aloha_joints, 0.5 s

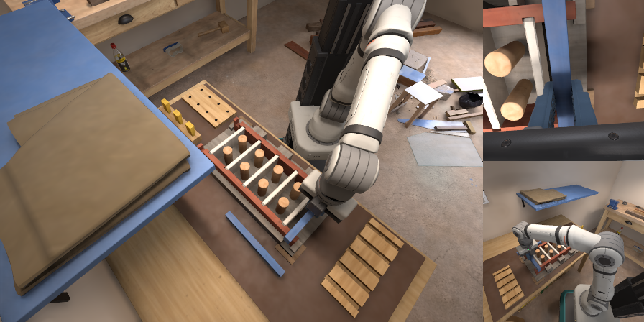R joints 24 11 95 0 73 23, 502 -195 124, 1 0 -100, 73 68 1, 17. Torso joints 300. Base. Camera 671 -382 683, -49 0 -87, 2 100 -1
[0.418, 0.198, 1.657, 0.008, 1.278, 0.404, 0.15, 0.300, 0.000, 0.000, 0.000]

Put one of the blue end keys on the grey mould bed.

[0.452, 0.167, 1.716, 0.088, 1.184, 0.350, 0.00, 0.300, 0.000, 0.000, 0.000]
